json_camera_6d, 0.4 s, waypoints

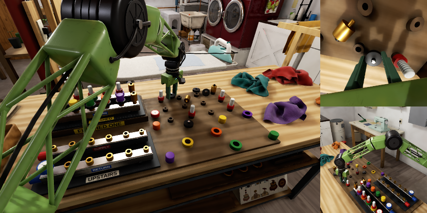R 59 -52 892, 0 81 59, -70 42 -57, 39. Base. Camera 1367, 0 -81 -59
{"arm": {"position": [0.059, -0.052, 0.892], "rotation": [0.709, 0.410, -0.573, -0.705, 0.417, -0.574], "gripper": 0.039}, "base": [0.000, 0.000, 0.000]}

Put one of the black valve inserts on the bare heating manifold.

{"arm": {"position": [0.041, -0.090, 0.830], "rotation": [0.709, 0.413, -0.571, -0.705, 0.413, -0.576], "gripper": 0.030}, "base": [0.000, 0.000, 0.000]}
